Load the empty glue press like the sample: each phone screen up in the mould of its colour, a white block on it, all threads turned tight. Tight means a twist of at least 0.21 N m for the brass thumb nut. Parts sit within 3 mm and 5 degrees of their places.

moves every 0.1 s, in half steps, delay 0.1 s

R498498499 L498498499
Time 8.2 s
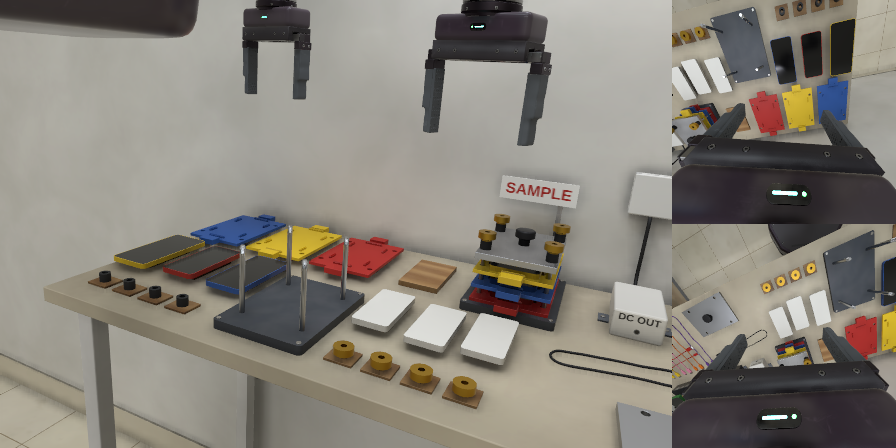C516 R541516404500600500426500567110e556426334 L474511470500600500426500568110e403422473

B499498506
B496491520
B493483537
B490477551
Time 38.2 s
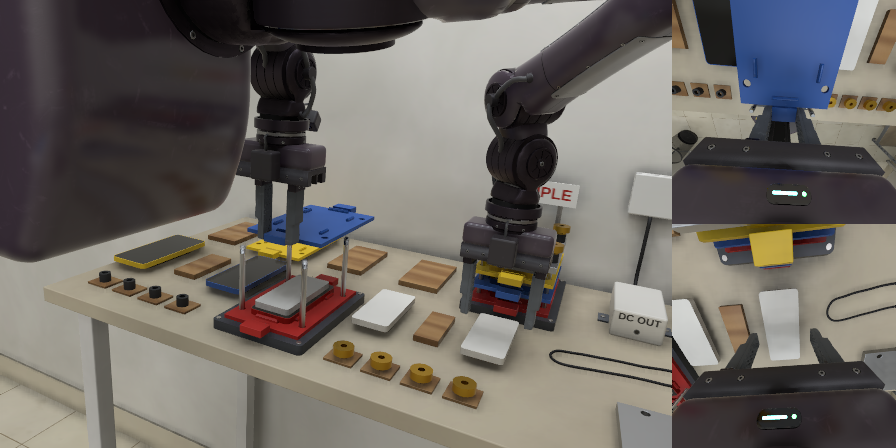C516 R559578416500600500590500456074e571474351 L483556420500600500589500455034e419458445

R497498498 L497498500
R494498498 L494498501
hold
hold
L497498500
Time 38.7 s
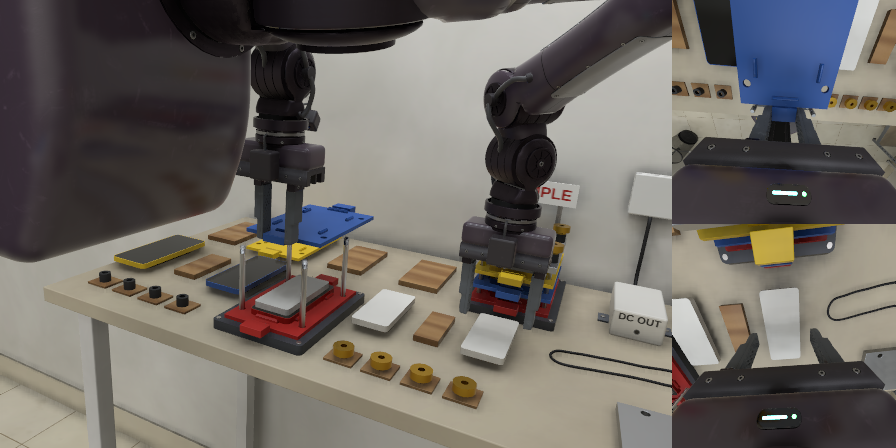C516 R559578416500600500590500456074e571474351 L483556421500600500589500455034e419458445

hold
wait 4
L491500486
L484502471
L479502462
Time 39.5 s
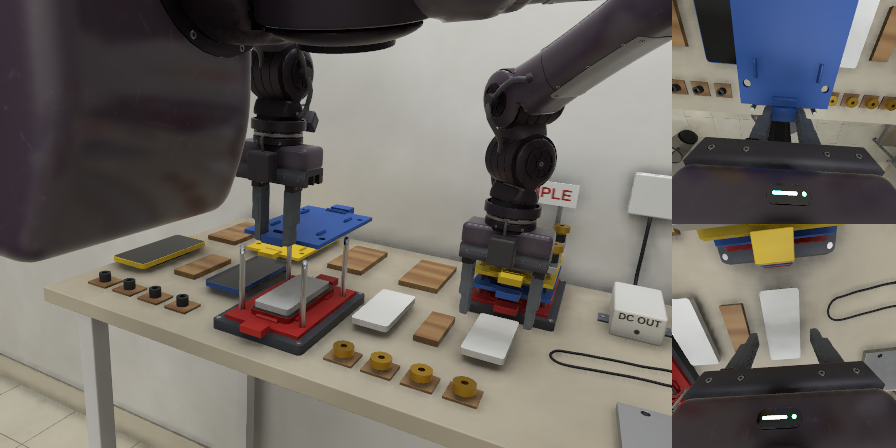C516 R559578416500600500590500456074e571474351 L482557419500600500589500455034e419458445

L477502458
L480502463
L486504472
L491506486
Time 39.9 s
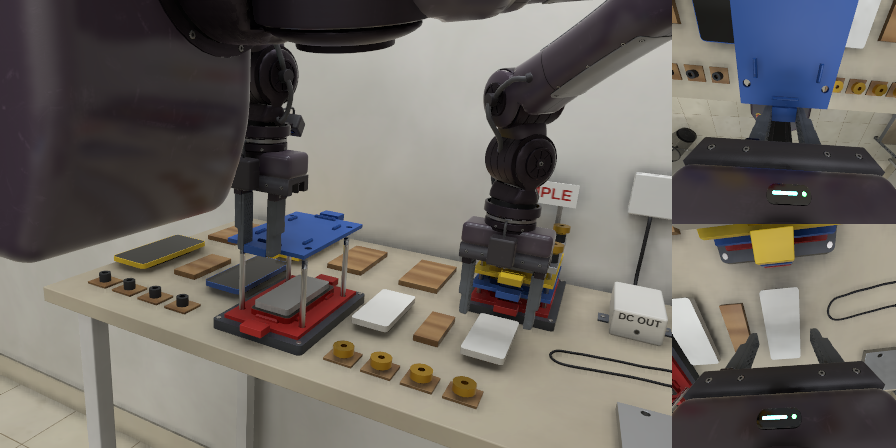C516 R559578416500600500590500456074e571474351 L478557410500600500589500455034e419459445

L495508496
L497510500
L498510499
L497506498
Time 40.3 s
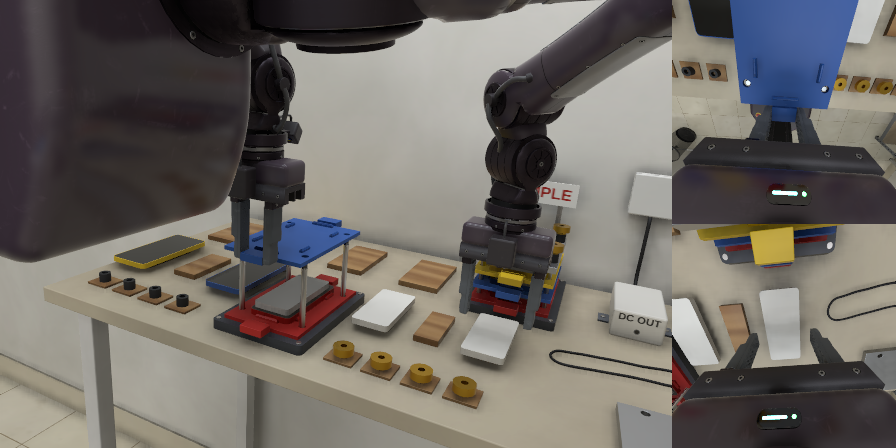C516 R559578416500600500590500456074e571474351 L477560410500600500589500455034e420461445

hold
hold
R497514500 L498514499
R497530500 L498534499e512516501
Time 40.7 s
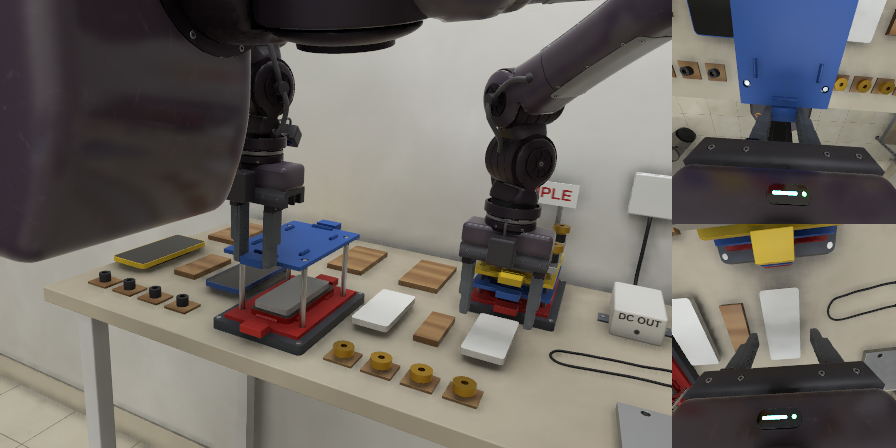C516 R559578416500600500590500456074e571474351 L477561409500600500589500455034e421461446

R497534500 L500550500e516524502
R497528500 L499556502501500498500e515532504
R497516498 L496550499e513530502
L496538499
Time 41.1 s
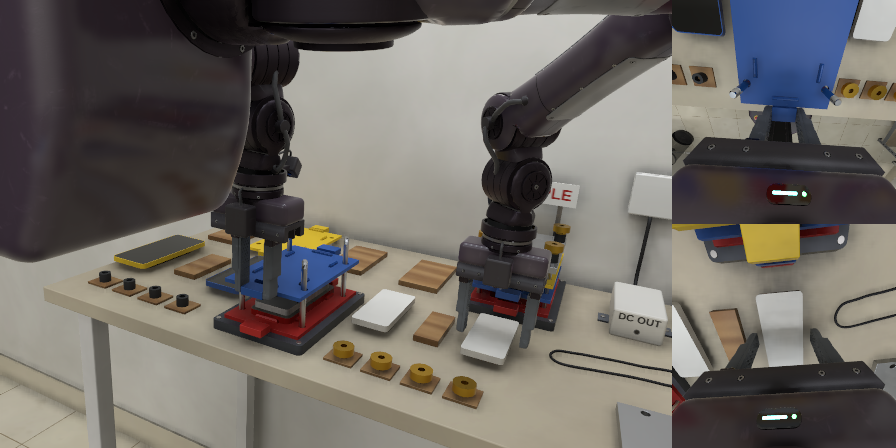C516 R559586416500600499590500456074e570477354 L478573410500600500589500455034e424467446

L497526498
L498518499
hold
hold
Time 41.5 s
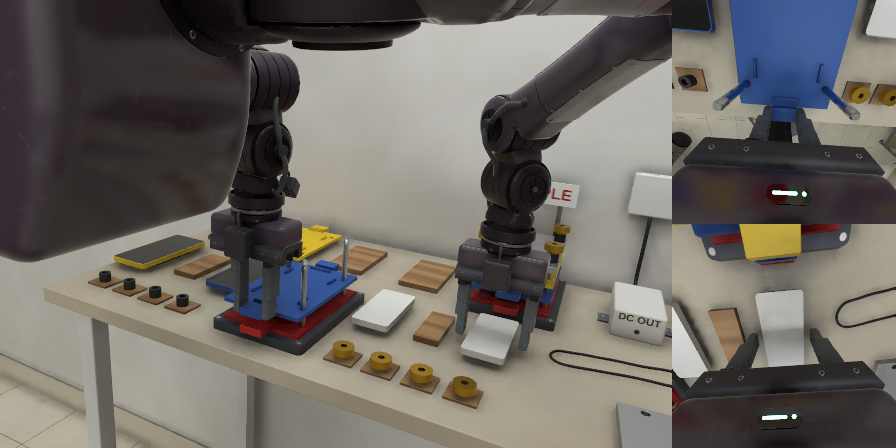C516 R558586416500600500590500456074e570477354 L477579409500600500589500455034e426471446

R498498499501500498460 L498500499500500500511
R498498499501500498460
R498498499500500500460 L496498499
hold
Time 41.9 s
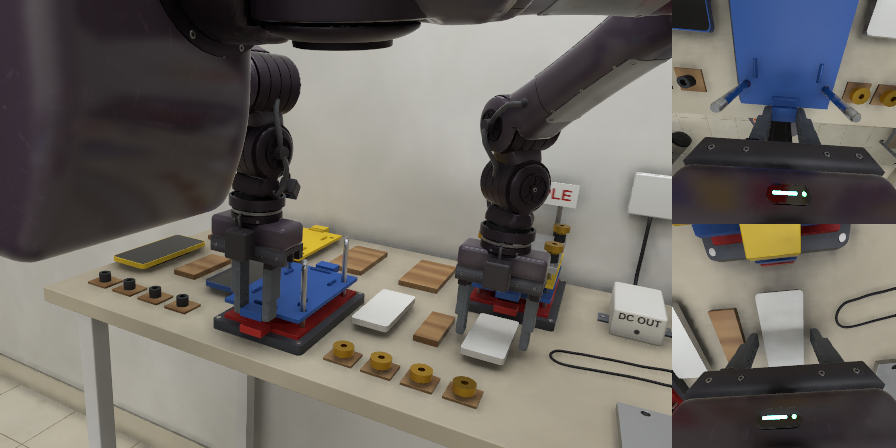C516 R558586416500600500590500456074e570477353 L478579409500600500589500455034e426472446

hold
R496498499500500500460
R497498498500500500490
R498498499500500500490
R498498499500500500490
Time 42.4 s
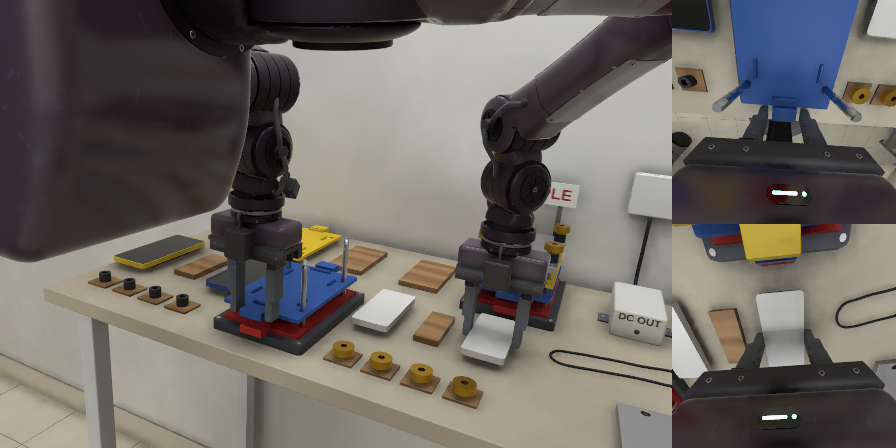C516 R558586416500600500590500456055e570477353 L477579410500600500589500455045e426471446

hold
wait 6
L498480499
L497458500
L495436506
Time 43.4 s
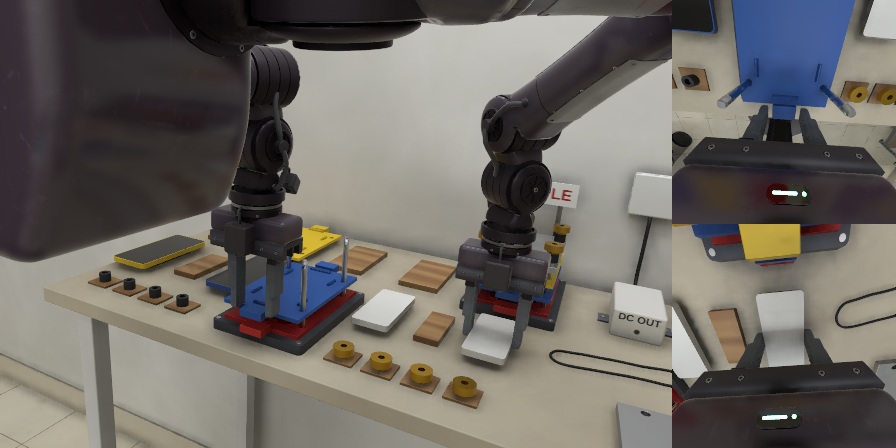C516 R558586416500600500590500456055e570477353 L478576410500600500589500455045e425470446

L494420518500500500539
L490418540
L485430561
L480454580e442470501
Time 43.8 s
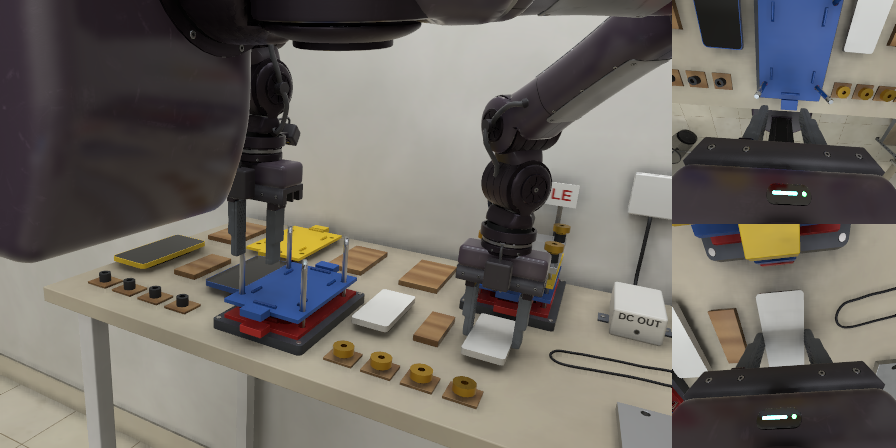C516 R558586416500600500590500456055e570477353 L476559416500600500589500455050e417461446

L478480593e449484502
L479500599500498500500e459500505
L477514598e468508506
L477526595
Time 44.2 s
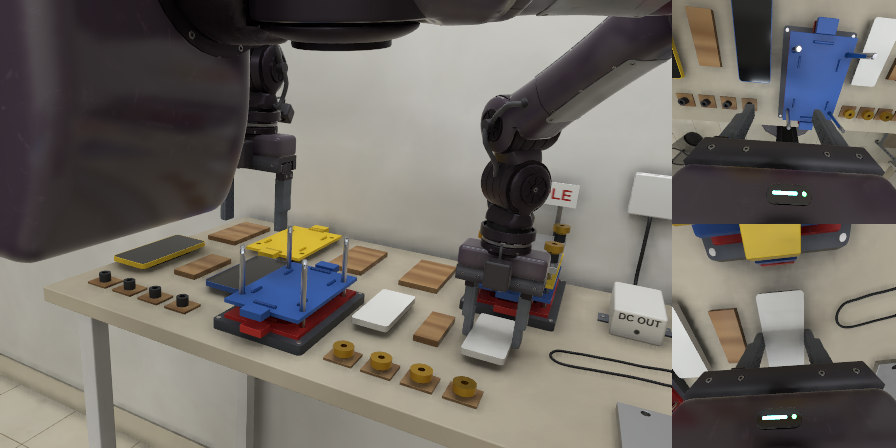C516 R558586416500600500590500456055e570477353 L472556437500600499590500456084e405457447

L477536590
L482550581
L484560568
L488560543
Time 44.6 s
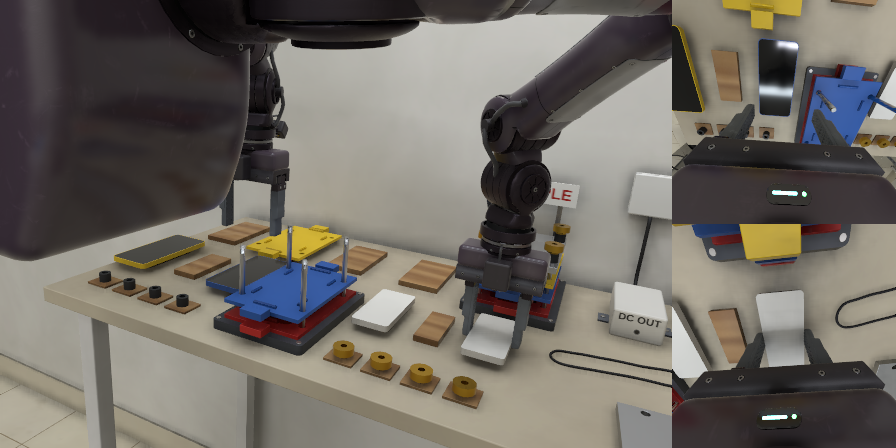C516 R558586416500600500590500456055e570477353 L468565457500600499590500456084e401462449

L493554520
L498542503
L498528499
L498514499
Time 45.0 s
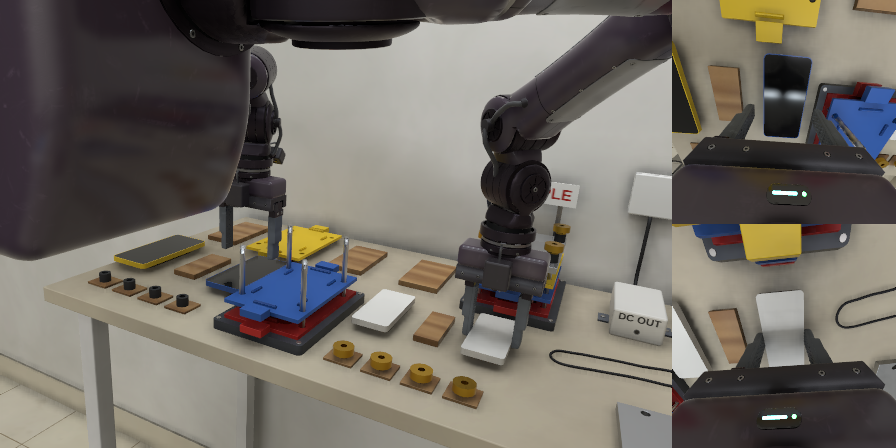C516 R558586416500600500590500456055e570477353 L467577461500600499590500456084e403469450

hold
hold
hold
L498510499
L498520499
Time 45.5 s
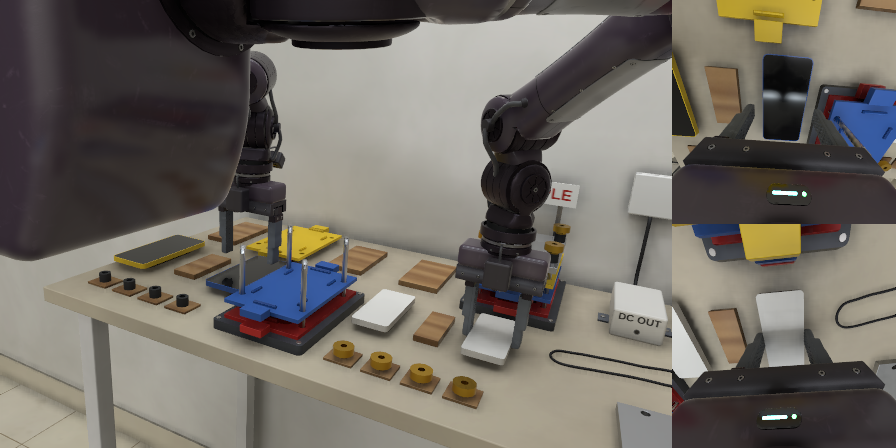C516 R558586416500600500590500456055e570477353 L467578461500600500590500456084e403470451

L497526498
L498524499
L498522499e514512501
L498518499e513506500
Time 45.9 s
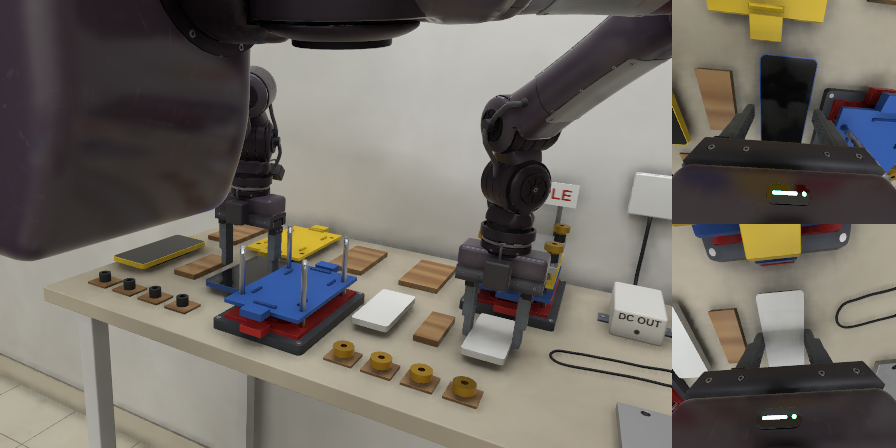C516 R558586416500600500590500456055e570477353 L467584461500600499590500456084e405473451

L498510499
hold
L498496499501500498460
L497498498500500500460
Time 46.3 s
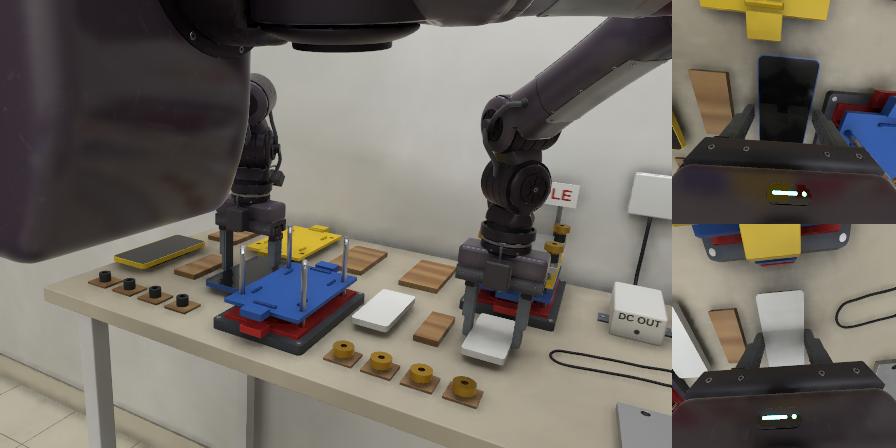C516 R558586416500600500590500456055e570477353 L467586461500600500590500456084e406474451

L497498498500500500460
hold
hold
L497500500500500500460
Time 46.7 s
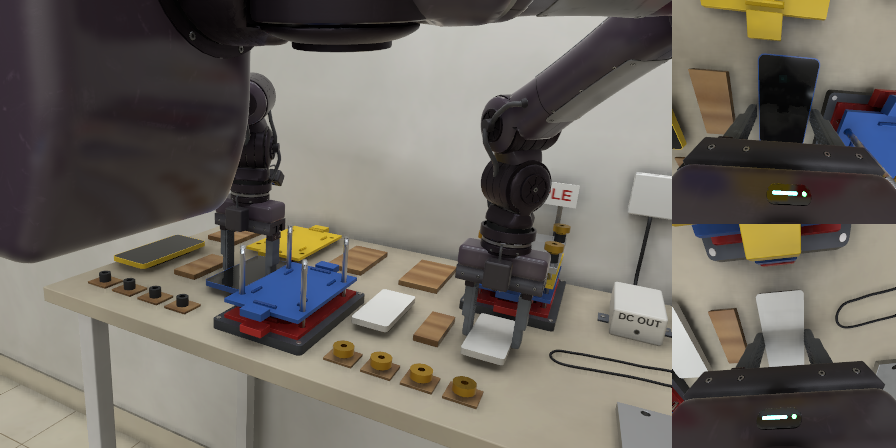C516 R558586416500600500590500456055e570477353 L467586461500600500590500456071e406473451

L497500500500500500490
L498500499500500500490
L498500499500500500490
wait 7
L498482499
L498462499
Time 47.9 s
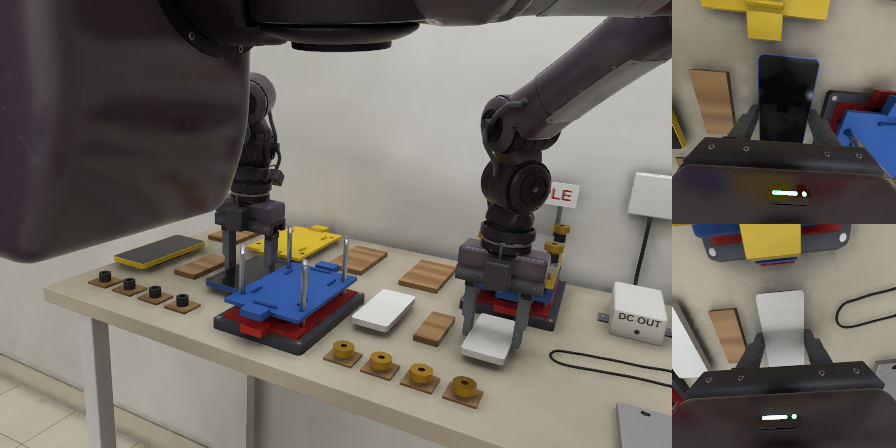C516 R558586416500600500590500456055e570478353 L467586461500600500590500456071e406474451

L500442497
L502428491
L510414483
L518410473
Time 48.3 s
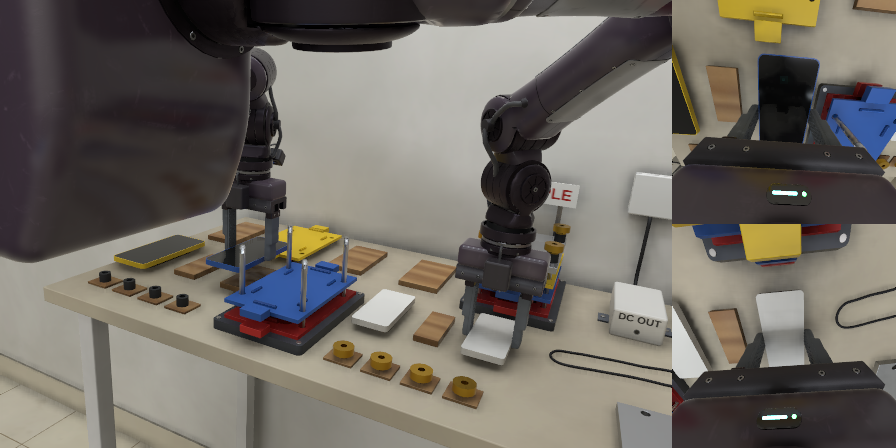C516 R558586416500600500590500456055e570477353 L467574461500600500590500456071e403467450

L528418459
L539430444e530464487
L547448433e544472488
L552466427e553486489
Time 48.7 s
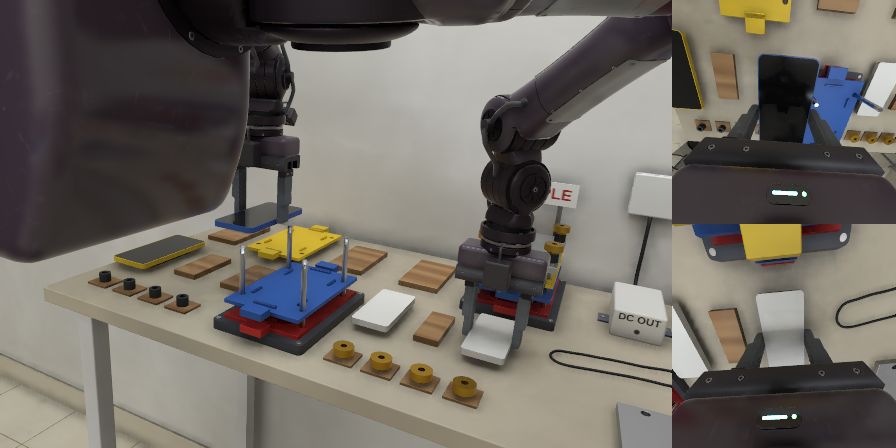C516 R558586416500600500590500456055e570477353 L474556452500600500590500456071e404458448

L551492428e559502491
L546520435e560516493
L534550451e554532498
L522570467e540542503
